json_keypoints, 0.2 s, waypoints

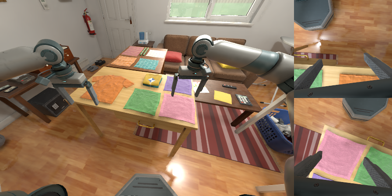R 565 -200 965, 0 0 -100, 0 100 0, 128. L 478 355 967, 0 0 -100, 0 100 0, 128. Base. Head 2 45. Camera 136 3 1356, 71 3 -71, 4 -100 0
{"right": {"points": [565.7, -200.3, 1084.8, 565.4, -274.4, 964.9, 565.5, -126.4, 964.8]}, "left": {"points": [478.3, 355.4, 1087.2, 478.0, 429.4, 967.2, 478.1, 281.4, 967.3]}, "base": [0.0, 0.0, 0.000], "head": [0.039, 0.784]}

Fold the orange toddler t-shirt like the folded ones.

{"right": {"points": [565.6, -199.9, 1085.0, 565.4, -274.0, 965.1, 565.5, -126.0, 965.0]}, "left": {"points": [478.1, 355.7, 1087.3, 478.0, 429.7, 967.2, 478.1, 281.7, 967.3]}, "base": [27.7, 48.2, -0.019]}
